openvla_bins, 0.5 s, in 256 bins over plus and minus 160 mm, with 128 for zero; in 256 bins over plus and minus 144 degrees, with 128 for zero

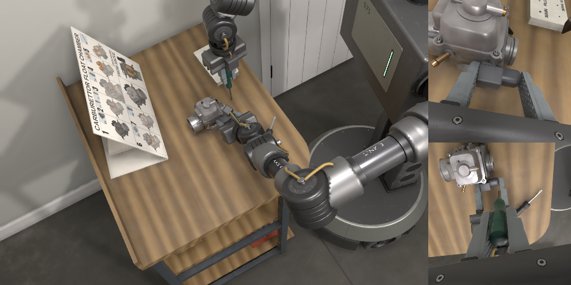R 39 -184 1213, 13 49 86, 83 -52 17, 18. L 42 -74 1373, -32 -32 89, 87 -48 15, 50. Base. Camera 1989, -12 -49 -86

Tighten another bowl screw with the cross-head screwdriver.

86 153 138 133 147 161 19 128 128 128 128 128 128 95 128 128 128
